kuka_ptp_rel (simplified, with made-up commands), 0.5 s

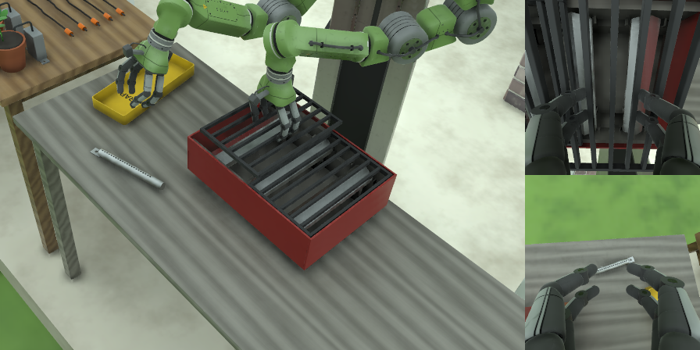R joints 36 -29 62 83 146 106 -133, 448 -470 231, 39 -29 -87, -47 -88 8, 41, tips 18 -29 147, 18 28 146, -18 29 146, -18 -28 146. L joints -50 -16 82 38 133 130 -111, 358 -131 204, 0 0 -100, -41 -91 0, 67, tips 18 41 146, 18 -42 147, -18 -42 147, -18 41 146. Torso joints 811. Base. Camera 1490 209 1263, -66 -20 -73, -37 92 8

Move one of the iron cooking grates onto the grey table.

R: PTP_REL {A1 0.31, A2 -1.29, A3 2.85, A4 -1.97, A5 0.48, A6 -0.53, A7 0.02}
R: GRIP(41.6)
L: PTP_REL {A1 15.87, A2 -9.17, A3 1.82, A4 10.58, A5 -4.02, A6 5.84, A7 -19.88}
L: GRIP(51.9)
SET_torso({t1 -3.6})
